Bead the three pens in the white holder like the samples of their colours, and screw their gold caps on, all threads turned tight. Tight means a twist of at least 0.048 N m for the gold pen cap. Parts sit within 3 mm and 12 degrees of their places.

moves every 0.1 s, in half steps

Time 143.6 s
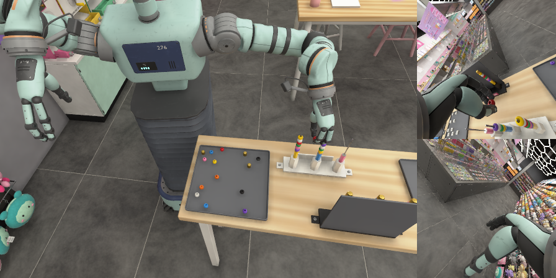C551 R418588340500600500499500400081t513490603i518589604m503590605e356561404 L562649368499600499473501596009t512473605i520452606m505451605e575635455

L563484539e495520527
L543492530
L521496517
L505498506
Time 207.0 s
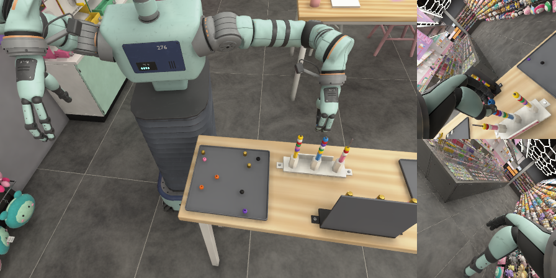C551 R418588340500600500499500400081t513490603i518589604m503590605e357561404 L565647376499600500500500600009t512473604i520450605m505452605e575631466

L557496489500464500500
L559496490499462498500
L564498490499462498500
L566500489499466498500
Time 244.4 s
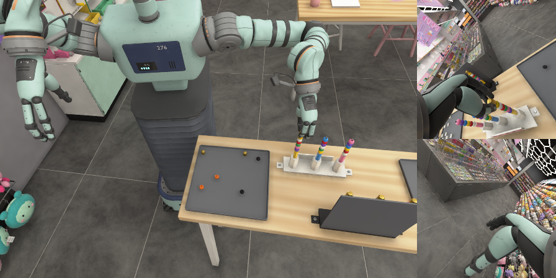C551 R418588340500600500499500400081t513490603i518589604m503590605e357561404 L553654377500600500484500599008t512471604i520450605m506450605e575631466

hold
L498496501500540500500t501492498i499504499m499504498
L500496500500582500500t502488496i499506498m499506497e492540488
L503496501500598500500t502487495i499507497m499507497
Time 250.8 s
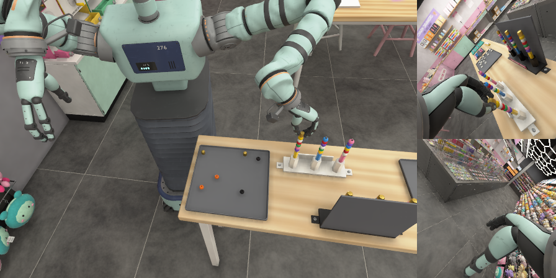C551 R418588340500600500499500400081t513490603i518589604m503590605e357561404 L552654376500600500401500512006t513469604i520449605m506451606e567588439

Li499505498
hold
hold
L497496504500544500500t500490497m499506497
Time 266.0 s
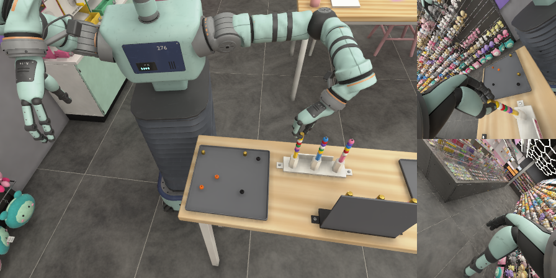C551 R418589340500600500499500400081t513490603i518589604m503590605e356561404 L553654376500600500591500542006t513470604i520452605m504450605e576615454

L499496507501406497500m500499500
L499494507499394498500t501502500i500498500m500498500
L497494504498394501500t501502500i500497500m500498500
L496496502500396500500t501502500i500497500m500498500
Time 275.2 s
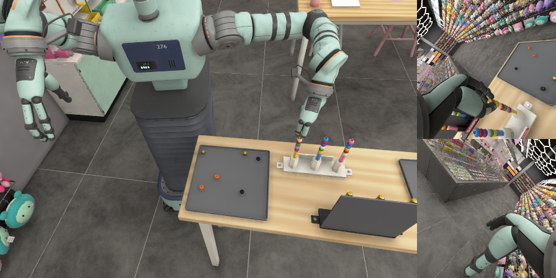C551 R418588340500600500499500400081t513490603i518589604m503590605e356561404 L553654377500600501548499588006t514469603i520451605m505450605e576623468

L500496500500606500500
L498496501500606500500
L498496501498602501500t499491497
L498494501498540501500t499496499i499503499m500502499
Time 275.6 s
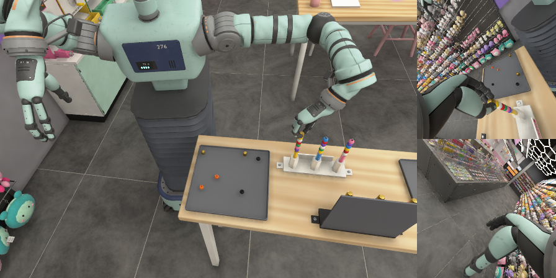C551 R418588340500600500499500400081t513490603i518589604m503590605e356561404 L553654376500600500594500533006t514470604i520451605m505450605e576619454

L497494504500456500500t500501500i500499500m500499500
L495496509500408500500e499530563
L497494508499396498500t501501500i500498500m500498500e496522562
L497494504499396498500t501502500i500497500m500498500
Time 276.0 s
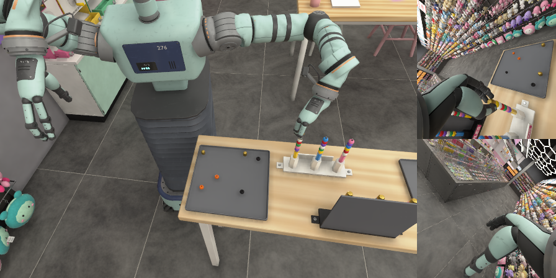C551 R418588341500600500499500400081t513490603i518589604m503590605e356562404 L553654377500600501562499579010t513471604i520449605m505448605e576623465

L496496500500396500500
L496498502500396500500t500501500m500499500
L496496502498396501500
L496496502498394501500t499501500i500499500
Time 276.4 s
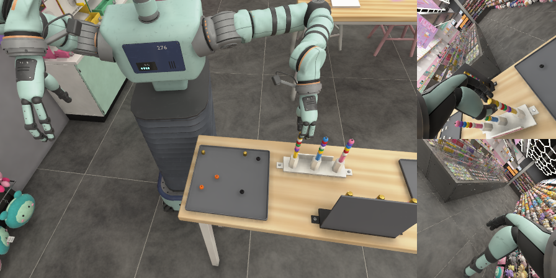C551 R418588340500600500499500400081t513490603i518589604m503590605e357562404 L553654377499600501478499598013t514473604i520447605m505447605e576615469

L496496502499394498500
L497496499499394498500t499502500m500499500
L497494499500394500500i500501500m500501500
L497494499500394500500t500497500i500504500m500504500
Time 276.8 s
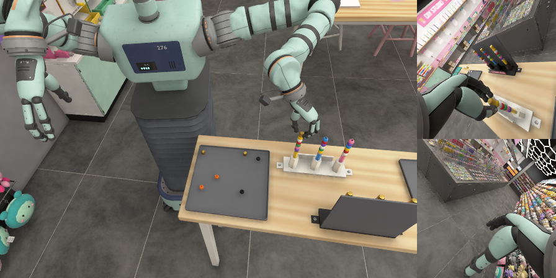C551 R418588340500600500499500400081t513490603i518589604m503590605e357562404 L552654377499600500415499552015t513474604i520447605m505447605e574599454

L498496501499396498500
L498496501501426497500i500505500m500504500
L499494503502468499500t500497501i500505500m500505500
Lt500502500i500503500m500499500
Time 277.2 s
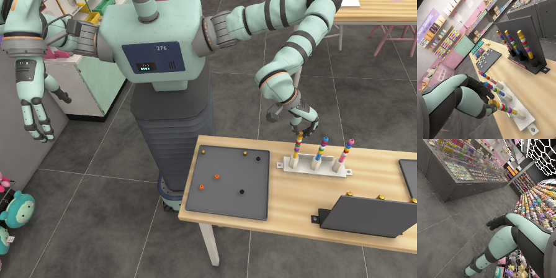C551 R418589340500600500499500400081t513490603i518589604m503590605e357561404 L552654376500600500401500512008t513472605i521451606m505451606e569591440

L500496504t500497499i499501499m500501499
Lt501491497i499502499m500503498
Lt501489497i499503499m500505498
L496496502500510500500t501491497i499504498m500504498
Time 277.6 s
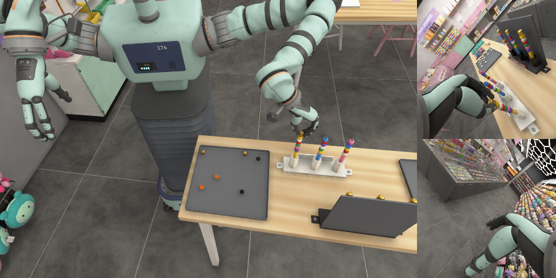C551 R418588340500600500499500400081t513490603i518589604m503590605e357561404 L552654376500600500401500513007t513470604i520451606m505451605e568590440

L497498504500548500500t501492497i499505498m500505498
L500498504500586500500t501490497i499506498m499506498
L500498504498602501500t501489497
L500498504498604501500t501488496i499507498m499507498e522570594
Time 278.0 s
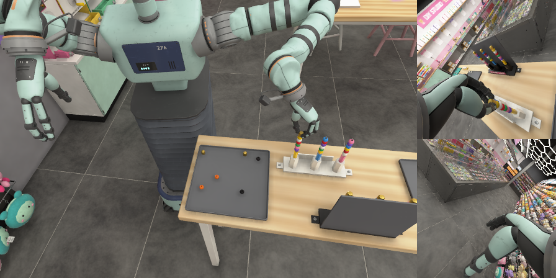C551 R418588341500600500499500400081t513490603i518589604m503590605e357561404 L552654377499600501427499569006t514470604i520451605m505452605e574600454

L500498504500606500500t501486495i498508497m500507497
L501498502500606500500
L500498500498606501500t500486495i498508497m500507497
L500498500498604501500
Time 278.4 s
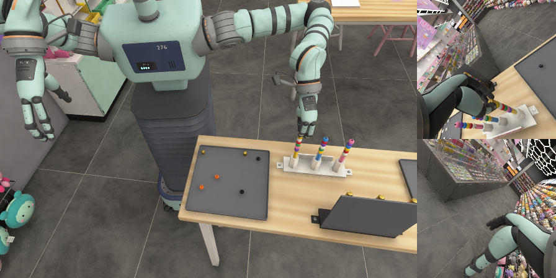C551 R418588340500600500499500400081t513490603i518589604m503590605e357561404 L553654377500600501499499600005t514470604i520452605m505452605e576615469

L501498502498604501500
L501500502499606503500
L500500500499606503500
L497498499501606502500
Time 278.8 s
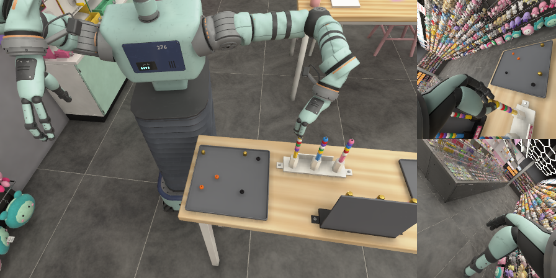C551 R418588341500600500499500400081t513490603i518589604m503590605e357561404 L553654377500600500570500571005t514469604i520452605m505452605e576620465

L497498499500606500500
L498498501500596500500
L499498503501556502500
L500496504501518502500
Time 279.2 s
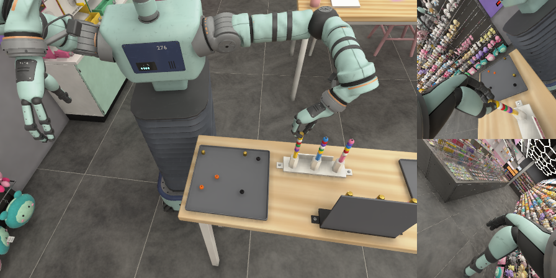C551 R418589340500600500499500400081t513490603i518589604m503590605e357561404 L553654376500600500597500524005t514469604i520452605m505452605e576613452

Lt499486495
L500498504
hold
hold
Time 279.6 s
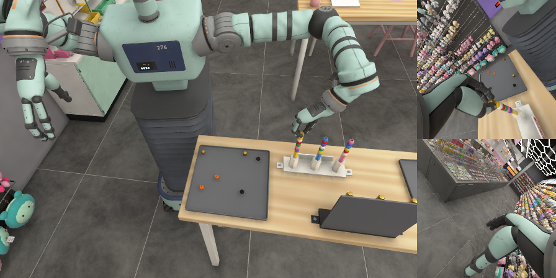C551 R418588341500600500499500400081t513490603i518589604m503590605e356561404 L553654376500600500597500523005t514469604i520452605m505452605e576613451

L497498504500464500500t499490497i499506498m500505498
L497498504500428500500t500497499i500502499m500502499
L499498507500414500500t501500500i500499500m500499500
L498498505500412500500t501501500i500498500m500499500
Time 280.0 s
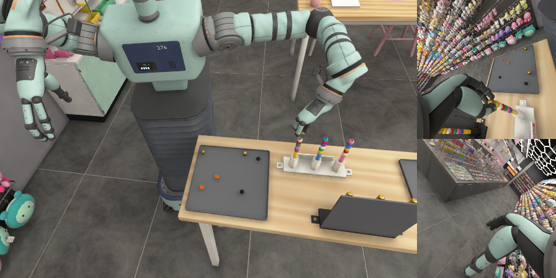C551 R418588341500600500499500400081t513490603i518589604m503590605e356561404 L553654377500600500574500568008t512471604i521451605m505450606e576618461

L497496504500414500500t501501500i500497500m500499500
L496496502501414502500t501502500i500497500m500498500
L496496502500414500500t501503500i500496500m500497499
L496496502500420500500
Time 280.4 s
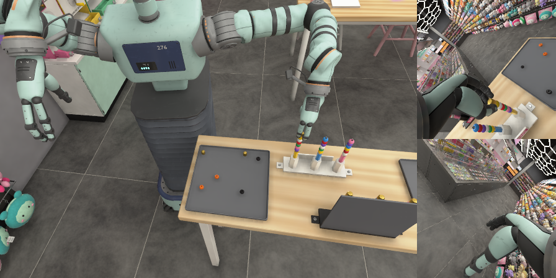C551 R418588340500600500499500400081t513490603i518589604m503590605e357561404 L553654377500600501518499598013t514473604i521447605m505448605e576616470

L496494502498452501500
L498496501498484501500t499501500
L499498503t499501500m500499500
Lt499498500i499502500m501502500
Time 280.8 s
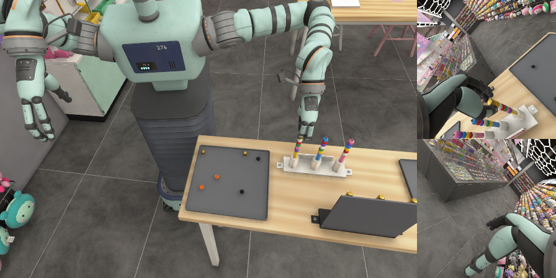C551 R418588340500600500499500400081t513490603i518589604m503590605e357561404 L553654377499600500504500600016t513475604i521446605m505446605e575615471

Lt499496500i499505500m501504500
hold
Lt500496500i500505500m500504500
Lt500501500i500505500
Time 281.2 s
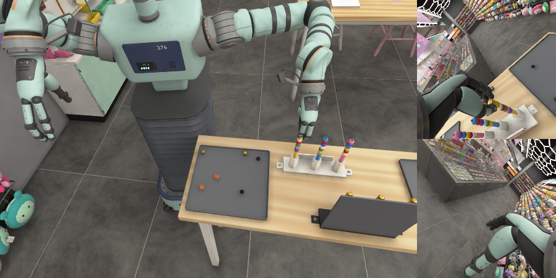C551 R418588340500600500499500400081t513490603i518589604m503590605e356561404 L553654377499600500504500600009t512472605i520450606m506450605e575615471

Lt501493498i499503499m499503499
Lt502485494i499506497m499506497
Lt503478491i498508496m499508496
L499496503499504498500m500508496
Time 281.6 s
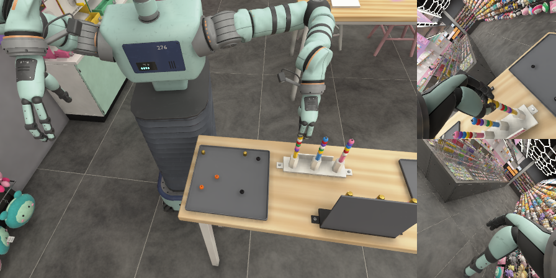C551 R418588340500600500499500400081t513490603i518589604m503590605e357561404 L553654377500600500504500600005t513469603i520451605m505451605e575615471

L499496503499528498500i498509497m500509496
L498496501500554500500t502483493i498510496
L498498501500566500500
L498498501500568500500t501483493
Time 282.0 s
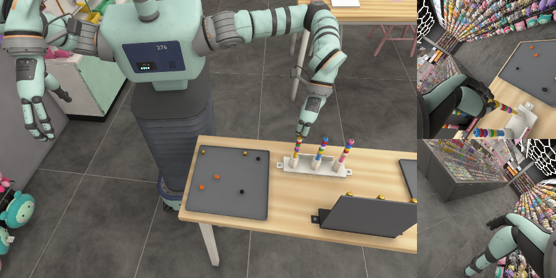C551 R418588340500600500499500400081t513490603i518589604m503590605e357561404 L553654377500600500543500590005t514469603i520451605m505451605e576617469

L499498503500568500500
L499498503500568500500
L498498501500568500500
L498498501500570500500
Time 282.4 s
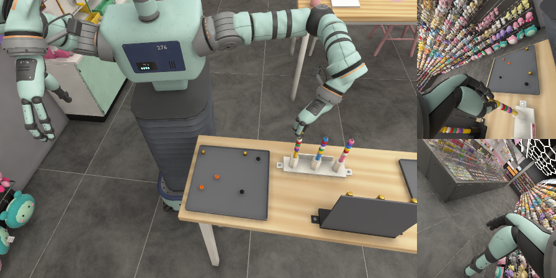C551 R418588340500600500499500400081t513490603i518589604m503590605e356561404 L553654376499600500582500557004t517469603i520451605m505453604e576616461

L498498501499570498500t497482493
L498498501499564498500e498478448
L497498504500538500500t493483493i498512495m500505497
hold
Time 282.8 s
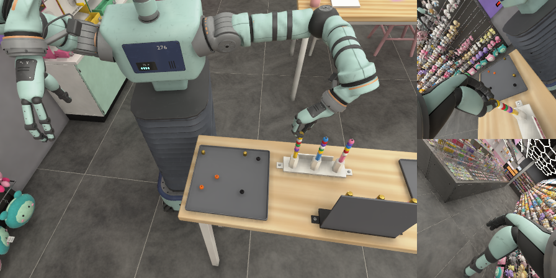C551 R418588340500600500499500400081t513490603i518589604m503590605e356561404 L553654376499600500597501524003t518467603i520450605m505454604e576612451

L498498505
Lt491484493
Lt496487495i497511496
L497498504500476500500t496494498i499505499m500502499
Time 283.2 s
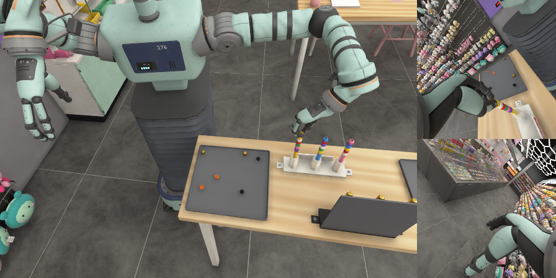C551 R418588340500600500499500400081t513490603i518589604m503590605e356561404 L553654376500600500596500526003t518468603i520450605m505454604e576612451

L497498504500440500500t500501500i500499500m500499500
L498496505500420500500
L498496505500414500500t501501500i500498500m500498500
L497496504500414500500t500501500i500498500m500498500
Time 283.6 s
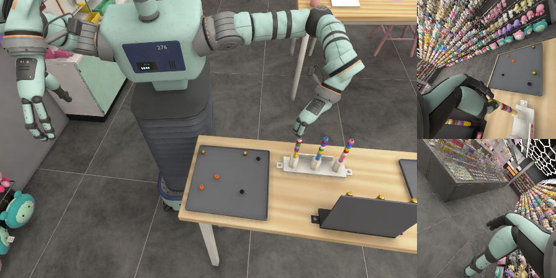C551 R418588341500600500499500400081t513490603i518589604m503590605e356561404 L553654377500600501565500576008t518470604i521448605m505451604e576618463

L495496503500414500500t500502500i500496500m500497500
L495496503499414498500
L496496502499416498500i500498500
L498496501498442501500t499501500m500498500
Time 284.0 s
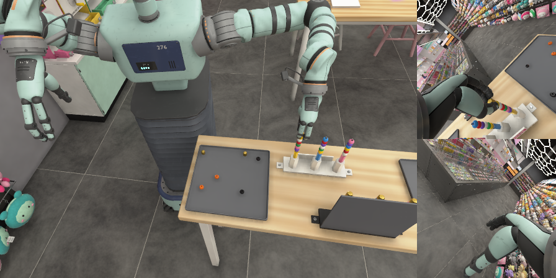C551 R418588340500600500499500400081t513490603i518589604m503590605e356561404 L553654377500600501509499600012t518472604i521445605m505448605e575615470

L498496501498476501500t497502500
Lt496503501i499500500m501498501
Lt495502501i499502500m501500501
Lt497497501i499506500m501504501
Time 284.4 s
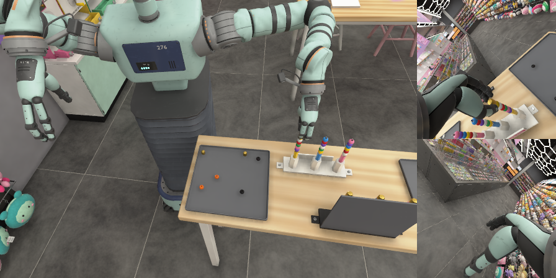C551 R418588340500600500499500400081t513490603i518589604m503590605e357561404 L553654377500600500504500600015t514474605i520446605m505447605e575614470

Lt498495500m500505500
Lt499494500i500506500m500506500
Lt500499500i500506500
Lt501493498i500503499m500503498
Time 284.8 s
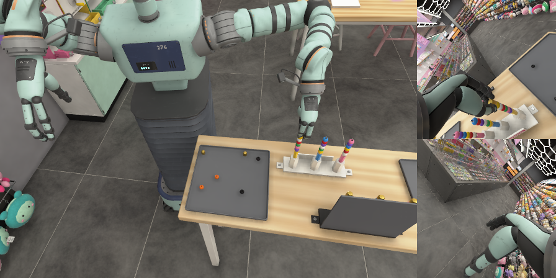C551 R418588340500600500499500400081t513490603i518589604m503590605e356561404 L553654377500600500504500600008t513473605i520452606m506451606e575614470

Lt502484494i499506497m499506496
Lt503476490i498508496m499509495
Li498509496m499510495
L497496504500520500500t502479491i497510496m500511495
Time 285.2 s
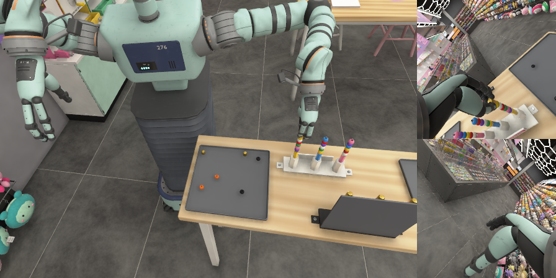C551 R418588340500600500499500400081t513490603i518589604m503590605e357561404 L553654377500600500506500600005t513469604i521452605m505451605e575614470

L497496504500548500500
L499496503500564500500
L500496500500568500500i498511496m499511495
L498496501500568500500
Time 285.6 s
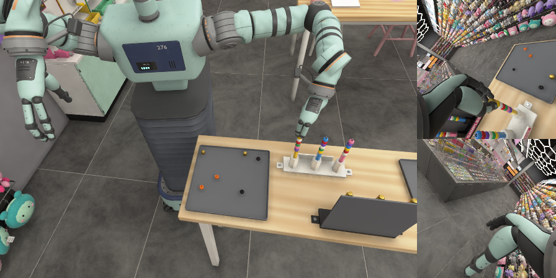C551 R418588340500600500499500400081t513490603i518589604m503590605e356561404 L553654376500600500551500586005t516469604i520450606m506453605e576617468

L498496501500568500500
L498496501500568500500t497480491i497513495m499508496
L497496504500568500500
L497496504500568500500t494480492
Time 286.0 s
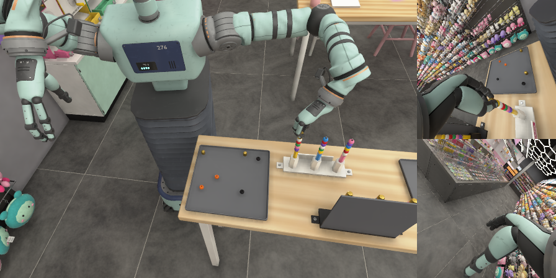C551 R418588340500600500499500400081t513490603i518589604m503590605e356561404 L553654376500600500587500549003t519468604i519450606m505455604e576615459

L496496502500568500500e497468442
L497496504500548500500t491481492m500504498
L497496504500520500500
hold
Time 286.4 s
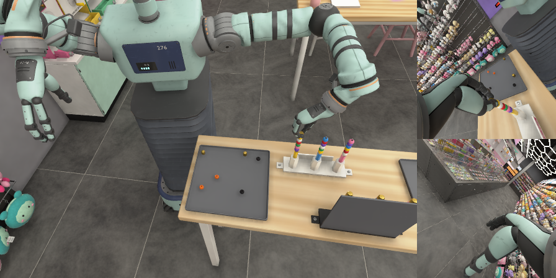C551 R418588340500600500499500400081t513490603i518589604m503590605e356561404 L553654376500600500597500523002t520468604i519449606m504456604e576610451

L498496505t489482491i498515494
Lt493483493i499513495m500503498
Lt495493497i500506498m500501499
Lt501500500i499500500m501500500
Lt501501500i499498500m500499500
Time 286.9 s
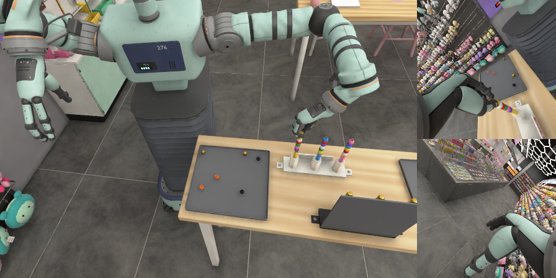C551 R418588340500600500499500400081t513490603i518589604m503590605e356561404 L553654376500600500597500523003t520468604i520449606m504456604e576610451

Lt500502500i499498500m500498500
Lt499502500i499498500m500497500
Lt499504500i499496500m500495500
Lt495506500i500496499m500491501
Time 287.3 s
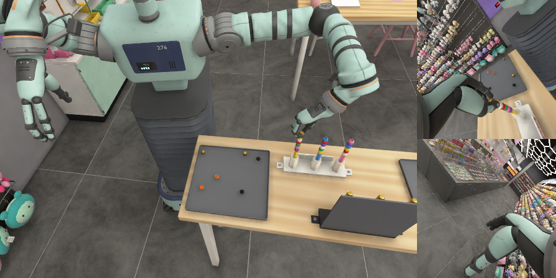C551 R418588340500600500499500400081t513490603i518589604m503590605e356561404 L553654376500600501597500523008t521471604i519447606m504454604e576610451

Lt493505500i501499499m501490501
Lm501494501
Lt496501500m501498501
L497480504
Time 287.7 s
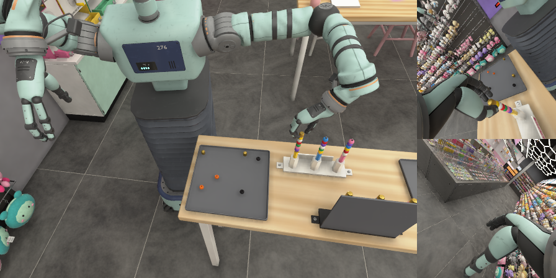C551 R418588340500600500499500400081t513490603i518589604m503590605e356561404 L553654376500600501597500523018t514476604i520445605m505445605e576610451

L494458505499498498500i500501500
L472460511500488500500
L448478520500476500500t499500500
L437506525500470500500
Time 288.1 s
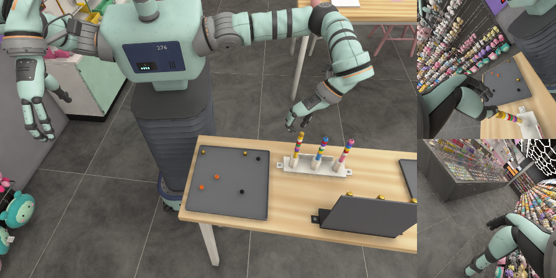C551 R418588340500600500499500400081t513490603i518589604m503590605e356561404 L547648378500600500595500532018t513476604i520446605m505445605e576612455

L437534525498466501500
L440550524500464500500
L443554520501466502500
L445552519501466502500
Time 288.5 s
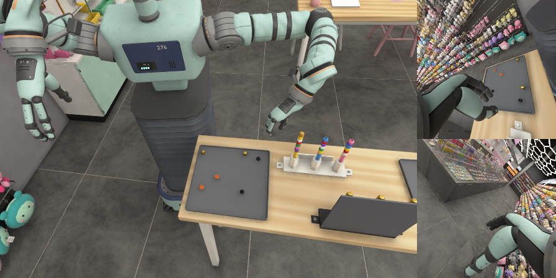C551 R418588340500600500499500400081t513490603i518589604m503590605e356561404 L535658383500600501583499556018t513476604i520446605m505445605e576620463

L446552521498464501500
L446554521498466501500
L446556521500466500500
L448562520500466500500
